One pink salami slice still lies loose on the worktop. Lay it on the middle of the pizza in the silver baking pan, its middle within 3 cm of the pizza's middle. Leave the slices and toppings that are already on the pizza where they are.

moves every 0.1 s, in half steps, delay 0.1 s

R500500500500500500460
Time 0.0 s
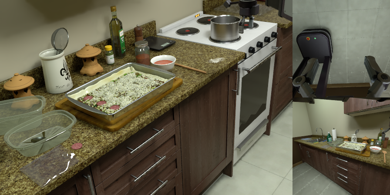C529 R592612577500600500567500574070e596563552

R489500494500500500460
R472500484502498502460
R449500472501496504463
R429500461503496505500
R416500453503496505500
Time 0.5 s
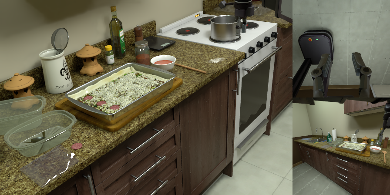C529 R582612571498600501565500576025e588563546

R410500450503494507500
R408498450503494507500
R408498450503494507500
R409500448503494507500
R409500448505494509500
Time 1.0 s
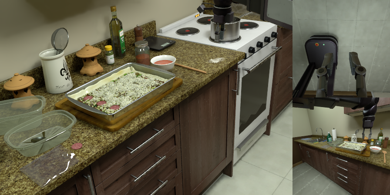C529 R557612557493600504561501579025e570563532

R409498448505494509500
R408498450503494507500
R406498450503494507500
R406498450503494507500
R408496450503494507500
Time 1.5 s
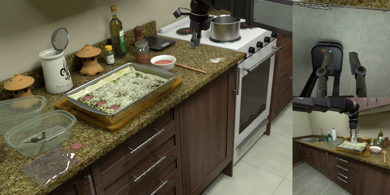C529 R532612543487599508556501583025e552563518

R410496450503496507500
R408498450503496508500
R407498448503494508500
R408498450503494507500
R408496450503494507500
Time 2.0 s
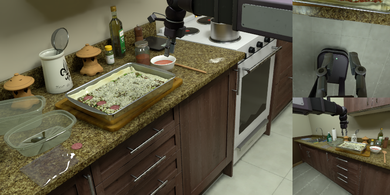C529 R507611529480598510552501585025e533563506

R408496450503494507500
R408496450503494507500
R408496450503494507500
R408496450503494508500
R406494450503494508500
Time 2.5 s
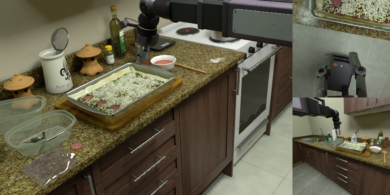C529 R482610515474596512547501588025e514563494

R408494450503494507500
R409496448503494507500
R409496448503494507500
R408496450503494507500
R408496450503494507500
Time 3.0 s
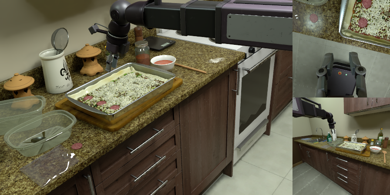C529 R457609501468594514542501591025e494563482

R408496450503494507500
R408494450505494509500
R412494451503494508500
R420496456503494507500
R436496466503496505500
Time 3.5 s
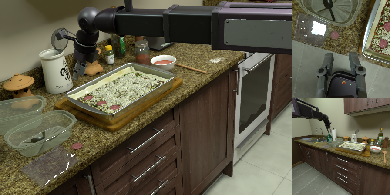C529 R433608487462591515537500593025e475563471

R455498475
R476498484500498502500
R491498495
hold
hold
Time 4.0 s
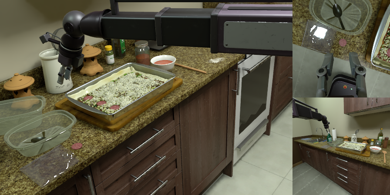C529 R426607484460590516536500593025e469563468

hold
R500502500
R500508500e500510500
R500520500e500520500
R500530500e500530500
R500538500e500538500
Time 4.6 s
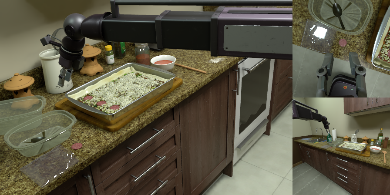C529 R426611484460590515536500593025e469567468

R500546500e498542502
R500556500e495544503
R500558500e495544503
R500556502e498544502
R500554500e500544500
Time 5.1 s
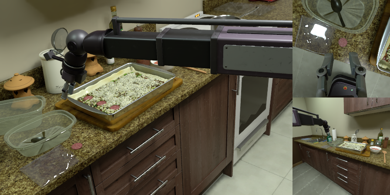C529 R426624484462591515536500593025e469579468

R500556500e500544500
R500554500e500544500
R500554500e500544500
R500554500e500544500
R500554500e500544500
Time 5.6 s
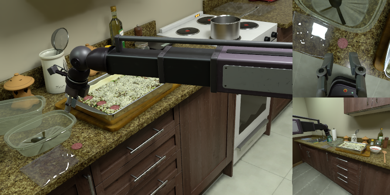C529 R426636484461591515536500593025e469592468

R500554500e500544500
R500556500e500544502
R500554500e500544502
R500556500e500544502
R500556500e500544502
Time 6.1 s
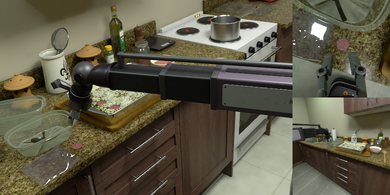C529 R426649484462591515536500593025e469604468

R500554500e500544500
R500554500e500544500
R500554500e500544500
R500554500e500544500
R500550500e502544500
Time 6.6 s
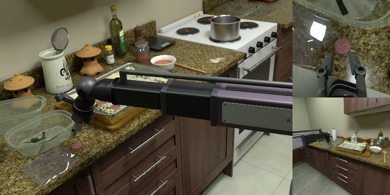C529 R426661484461591515536500593025e469617468

R500540500e506544499
R500528500e504530499
R500514500e502516500
hold
hold
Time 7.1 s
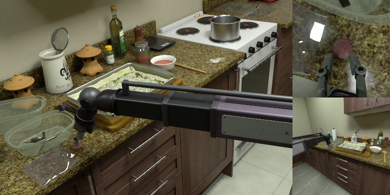C529 R426668484460590515536500593025e469624468

R491502505499500496500
R482506510495500491500
R480508513496500489500
R484508510497500490500
R491504505499500494500
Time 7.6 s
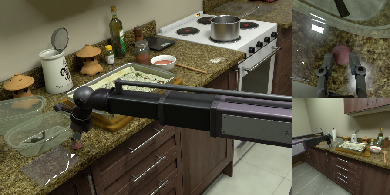C529 R423669486467593513536500593025e463623471

hold
hold
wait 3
R500502500
R500504500
R500506500
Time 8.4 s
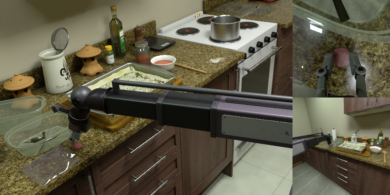C529 R422670486467594513536500593025e462624472

R500506500
R500508500
R500508500
R500508500
R500510500
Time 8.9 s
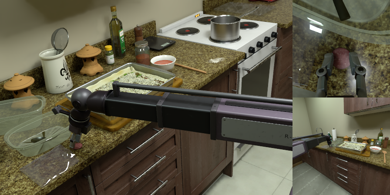C529 R422672486467594513536500593025e462626471

R500510500
R500510502
R500500500
hold
hold
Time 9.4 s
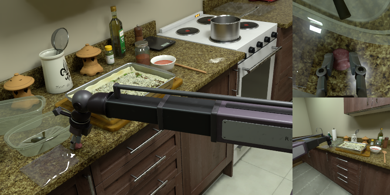C529 R422673486467594513536500593025e462627471

hold
hold
hold
R500500500500500500490
R498500500500500500490
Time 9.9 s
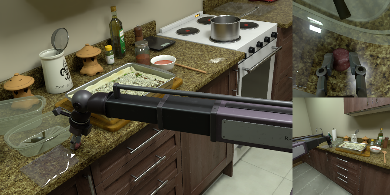C529 R422673486467594513536500593024e462627471

R500500502500500500490
hold
R498500502500500500495
hold
hold
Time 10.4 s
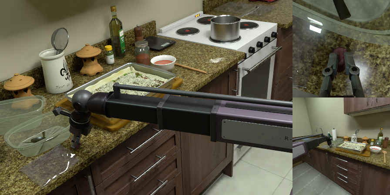C529 R422673486467593513536500593009e462627472

hold
R498500500500500500496
hold
hold
R500500502500500500505
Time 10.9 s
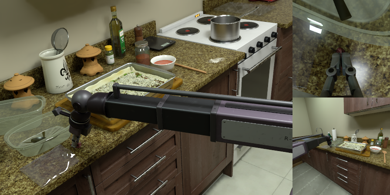C529 R422673486467593513536500593001e462627471

hold
hold
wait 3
R500498500
R500490500e500490500
R500476500e498476500
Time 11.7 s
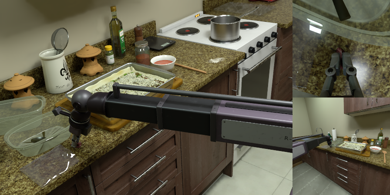C529 R422672486467593513536500593003e462626472

R500462500e500464500
R500450500e502458498
R500444500e505456497
R500442500e505456497
R500444500e502456498
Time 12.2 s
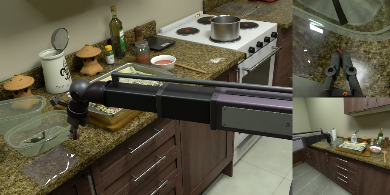C529 R422660486466593513536500593003e462615471

R500446500e500456500
R500446500e500456500
R500448500e500456500
R500454500e496456501
R500470500e496468501
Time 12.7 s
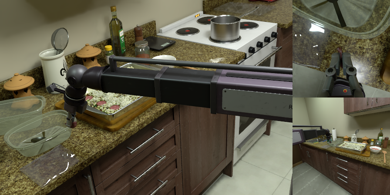C529 R422648486466593513536500593003e462602471

R500488500
hold
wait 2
R507500519500502500500
R518500541500506500500
R529500563500510500500
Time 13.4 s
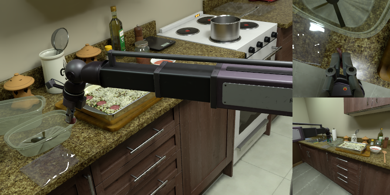C529 R423647489467593513537500593003e463601475

R537500578500512500500
R543500591500514500500
R545500596500514500500
R546500598502514500500
R545500596502514500500
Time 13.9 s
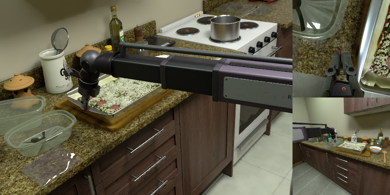C529 R434647512469594517548500588003e472601494

R545500596500514500500
R545500596500514500500
R544500597502514500500
R544498597502516500500
R544500597502516500500
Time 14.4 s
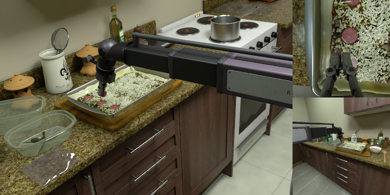C529 R446646538471593521559500581003e482601516

R545500594500514500500
R542500587500512500500
R537500578500512500500
R528500559502510500500
R518500539502506500500
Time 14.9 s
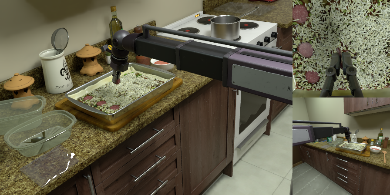C529 R457646562474593524569500573003e489601534

R508498517
R503498507
hold
hold
R500502500
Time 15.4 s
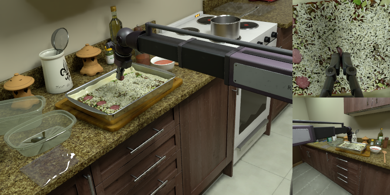C529 R459646565474593526570500572003e490601536

R500510500e498510500
R500526500e498526500
R498542500e498538500
R498548500e498546500
R500542500e500540500
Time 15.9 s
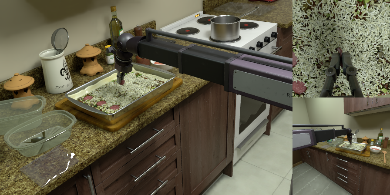C529 R458654565474593526570500572003e490609536

R502526500e500526500
hold
hold
hold
hold
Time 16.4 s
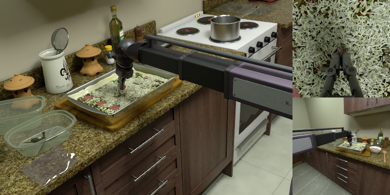C529 R459657565474593526570500572003e490612536

hold
hold
R500502500
R500504500
R500506500
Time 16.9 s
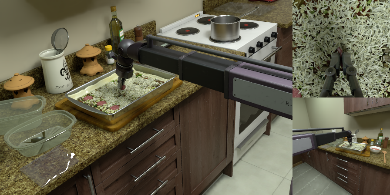C529 R459658565474593526570500572003e490612536

R500508500
R500508500
R500508500
R500508500
R500508500
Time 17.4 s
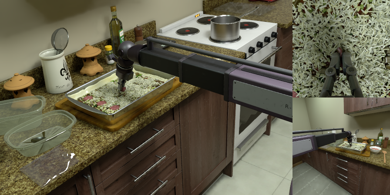C529 R459660565474593526570500572003e490615536

R500506500
R500504500
hold
hold
hold
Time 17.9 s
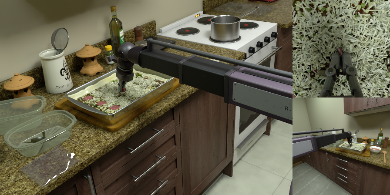C529 R459661565474593526570500572003e490616536

R500500500500500500510
hold
hold
hold
R498500500500500500515
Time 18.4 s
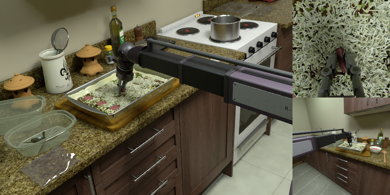C529 R459661565474593526570500572013e490616536

hold
hold
hold
R500500500500500500516
hold
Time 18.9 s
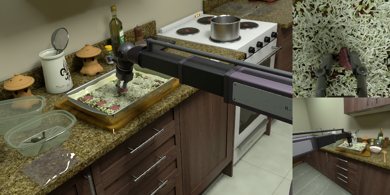C529 R458661565474593526570500572033e490616536

hold
hold
hold
hold
hold
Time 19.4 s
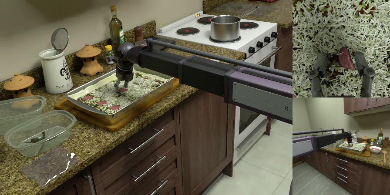C529 R458661565474593526570500572044e490616536

hold
hold
hold
hold
hold
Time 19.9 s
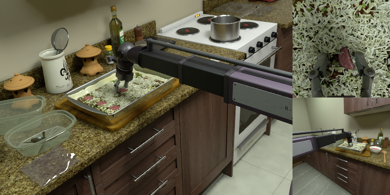C529 R458661565474593526570500572044e490616536

hold
hold
hold
hold
hold
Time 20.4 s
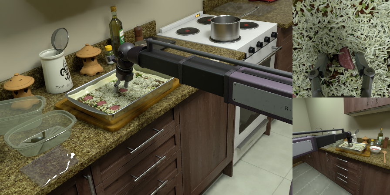C529 R458661565474593526570500572044e490616536

hold
hold
hold
hold
hold
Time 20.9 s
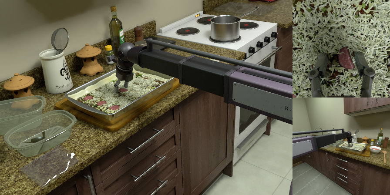C529 R458661565474593526570500572044e490616536

hold
hold
hold
hold
hold
